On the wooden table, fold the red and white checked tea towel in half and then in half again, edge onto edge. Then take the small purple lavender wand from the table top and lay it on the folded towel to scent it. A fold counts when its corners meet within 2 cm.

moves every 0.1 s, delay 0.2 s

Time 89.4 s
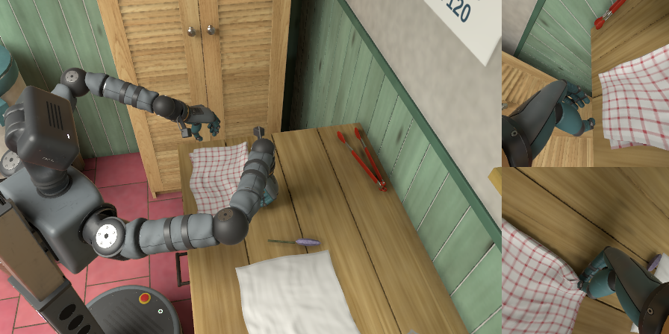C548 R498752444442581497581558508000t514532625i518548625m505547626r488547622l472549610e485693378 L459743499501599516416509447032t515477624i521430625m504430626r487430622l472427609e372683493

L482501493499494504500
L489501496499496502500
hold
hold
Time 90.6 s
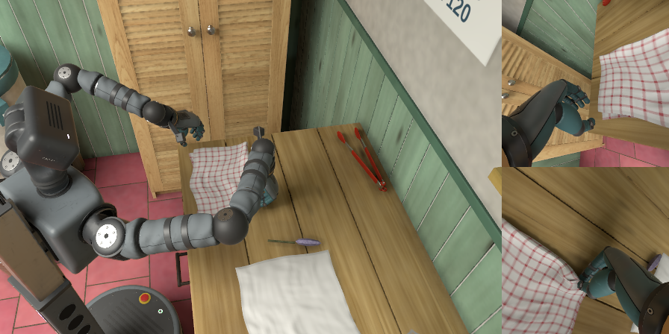C548 R498752444442581497581558508000t514532625i518548625m505547626r488547622l472549610e485693378 L450744495493599513423503436032t515477624i521430625m504430626r487430622l472427609e370681493

L503521499501502499500t501490498i500505499m500503499
L501518499t500498500i500501500m500501500
L500514499t500501501m500499500e506505501
L499510499m500499500
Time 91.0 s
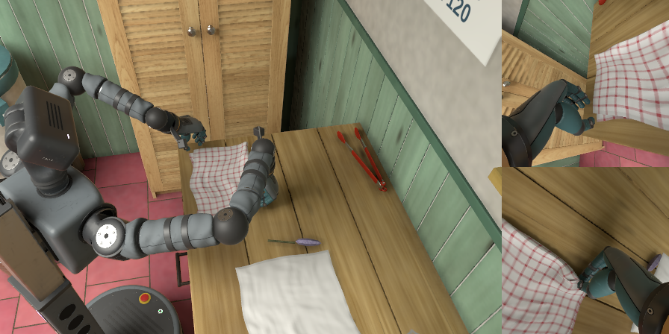C548 R498752444442581497581558508000t514532625i518548625m505547626r488547622l472549610e485693378 L451751495494599514421504438023t515471623i521433625m504433625r487431622l472429609e373685494

hold
L498504499
Lt501502500
hold
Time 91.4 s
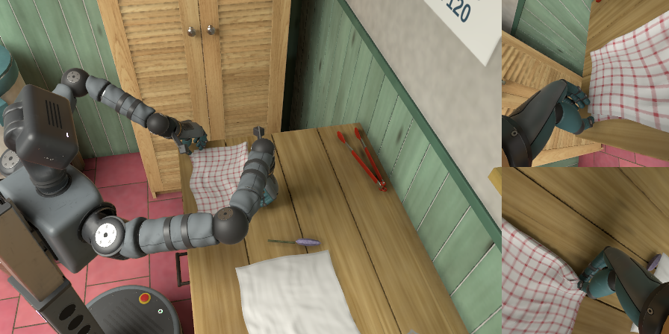C548 R498752444442581497581558508000t514532625i518548625m505547626r488547622l472549610e485693378 L452754495494599515421505438026t514473624i521432625m504432625r487432622l472429609e374686494

Lt501503500i500499500
L498504501499500502500t502503500
L499504501497500504500
Lt502502501
Lr500502500l500502500
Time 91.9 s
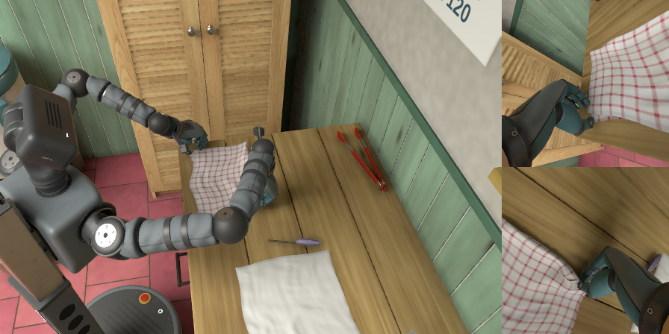C548 R498752444442581497581558508000t514532625i518548625m505547626r488547622l472549610e485693378 L452754495492599513421502438028t515475624i521434625m504432625r487432622l472429609e374686494

Lt500494499i500501500m500501500r500505500l500506500
Lt500488497i500504499m500503499r500505500
Lt500486496i500505499m500504499
L496504498t501484495i500508498m500505498r500502500l501502500
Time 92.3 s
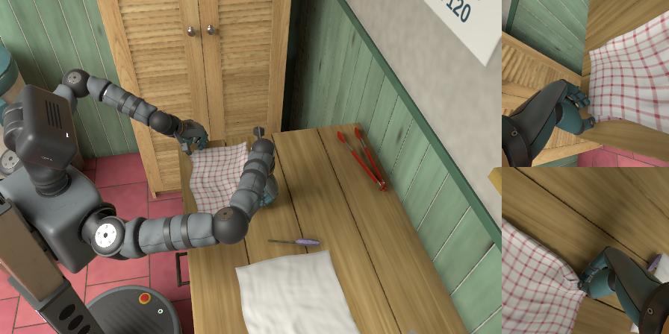C548 R498752444442581497581558508000t514532625i518548625m505547626r488547622l472549610e485693378 L452754495492599512421501438022t516471623i521434624m504433625r487436622l472434609e374686494

L494503497t501488496i500507499m500504499r500502500
L494503497t499507503i500498502m500502501l500502500
Lt499510505i500497503m500501502
Lt499509503i500496501m500498501r500502500l500502500
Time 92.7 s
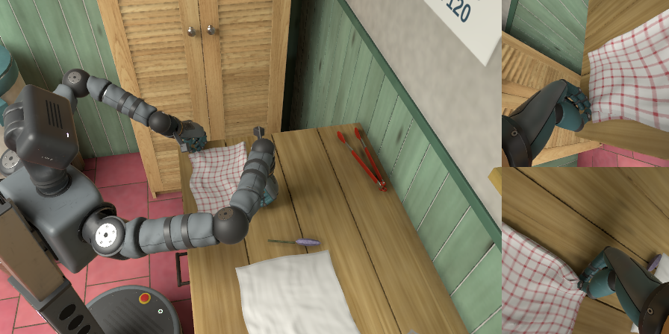C548 R498752444442581497581558508000t514532625i518548625m505547626r488547622l472549610e485693378 L451754494492599512421501438004t516458620i521440623m504438624r487438622l473436609e374686494

Lt501493499i500502500m500501500r500503500l500503500
L499500500500500500500t502482494i500507498m500504498r500503500l500503500
Lt502482494i500508498m500506498
Lr500502500l500502500
